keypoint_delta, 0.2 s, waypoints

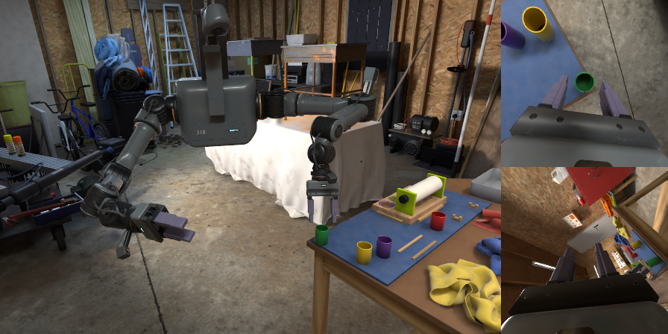R -169 390 643, 91 0 -41, 17 91 39, 40. L 209 518 895, -2 94 -35, -100 0 6, 60. Base. Camera 613, -1 35 94, 100 4 0

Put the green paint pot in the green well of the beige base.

R500500500 L500523498498501501498502502 B500500500
